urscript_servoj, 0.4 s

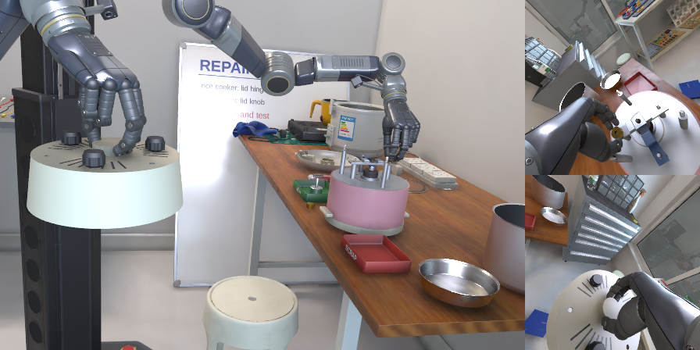R joints 69 43 -54 127 46 -103 12, 409 -267 306, 0 0 -100, 99 15 0, 32, tips 14 23 124, 24 69 125, 6 71 125, -10 43 56, -22 42 51. L joints 62 63 -41 40 72 -88 -79, 511 528 190, 0 0 -100, -73 68 0, 22, tips 15 -28 124, 24 -65 125, 6 -65 125, -10 -40 64, -22 -39 58. Torso joints 637. Base. Camera 927 -674 460, -53 80 -28, 81 58 9
servoj([1.1991, 0.7441, -0.9414, 2.2096, 0.8072, -1.8055, 0.2073]) # right
rq_move(171) # right
set_thumb([0.014, 0.023, 0.124]) # right
set_index([0.024, 0.069, 0.125]) # right
set_middle([0.006, 0.071, 0.125]) # right
set_ring([-0.010, 0.043, 0.056]) # right
set_little([-0.022, 0.042, 0.051]) # right
servoj([1.0789, 1.1016, -0.7148, 0.6904, 1.2632, -1.5334, -1.3858]) # left
rq_move(197) # left
set_thumb([0.015, -0.028, 0.124]) # left
set_index([0.024, -0.065, 0.125]) # left
set_middle([0.006, -0.065, 0.125]) # left
set_ring([-0.010, -0.040, 0.064]) # left
set_little([-0.022, -0.039, 0.058]) # left
set_torso([0.637])
set_base([0.000, 0.000, 0.0000])

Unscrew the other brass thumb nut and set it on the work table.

servoj([1.1985, 0.7457, -0.9399, 2.2112, 0.8089, -1.8076, 0.2091]) # right
rq_move(211) # right
set_thumb([0.017, 0.050, 0.116]) # right
set_index([0.022, 0.056, 0.121]) # right
set_middle([0.006, 0.058, 0.120]) # right
set_little([-0.021, 0.041, 0.052]) # right
servoj([1.0388, 1.1466, -0.7136, 0.5822, 1.2833, -1.5768, -1.5166]) # left
rq_move(196) # left
set_middle([0.007, -0.065, 0.125]) # left
set_ring([-0.010, -0.041, 0.066]) # left
set_little([-0.021, -0.039, 0.059]) # left
set_base([0.000, 0.000, 0.0001])
